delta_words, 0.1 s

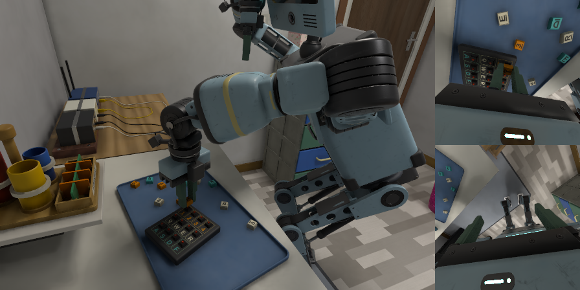R 99 142 891, 0 100 0, 14 0 99, 110. L -63 412 479, 1 100 -2, 70 1 72, 19. Base. Camera 467, 1 48 88, 100 -2 0

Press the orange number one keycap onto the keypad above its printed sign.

R right 0 L right 1 down 1 tipaway 0 close 6 B500500500
